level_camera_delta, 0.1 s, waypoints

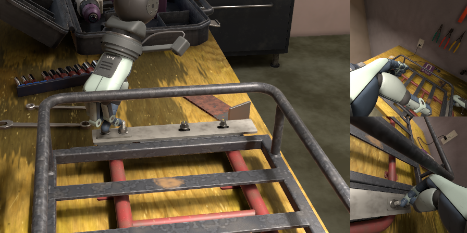R -90 484 789, 0 100 0, -49 0 -87, 0, tips 11 53 93, 18 25 94, 5 40 59, -9 35 48. L 241 119 584, -71 53 46, 44 -17 88, 81, tips 13 10 103, 18 -89 104, 3 -89 105, -11 -90 102. Camera 1470, 1 50 86, 100 -2 0

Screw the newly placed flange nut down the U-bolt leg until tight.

R501499502500501500500t500494504i498510505m500499500r500499503 L501500500500500500500
